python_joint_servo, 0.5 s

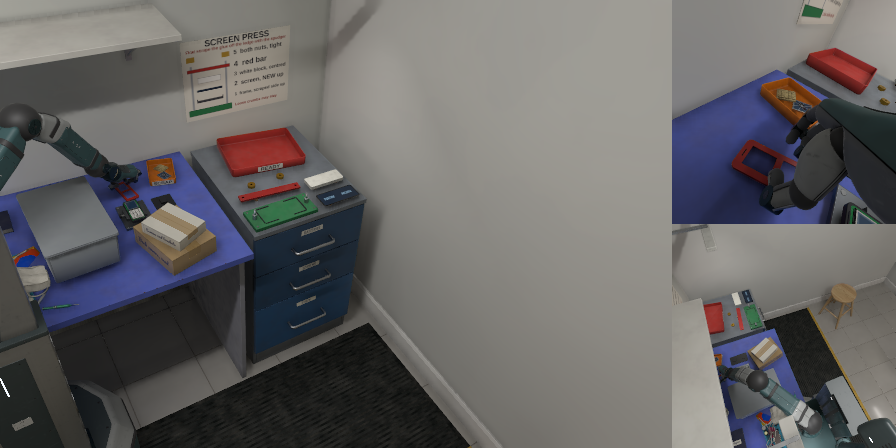R joints 54 54 93 -9 35, 483 -517 32, 38 6 -92, 15 -99 0, 24, tips 16 20 107, 16 74 107, 6 43 74. Torso joints 603. Base. Camera -1228 -138 1343, 59 -47 -66, -55 -83 9
arm.servo_j([0.937, 0.939, 1.627, -0.166, 0.615])
arm.gripper.move(0.024)
arm.move_thumb(0.016, 0.020, 0.107)
arm.move_index(0.016, 0.074, 0.107)
arm.move_middle(0.006, 0.043, 0.074)
torso.move(0.603)
base.move(0.000, 0.000, 0.000)

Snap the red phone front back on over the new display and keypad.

arm.servo_j([0.935, 0.958, 1.621, -0.190, 0.615])
arm.move_middle(0.006, 0.044, 0.074)
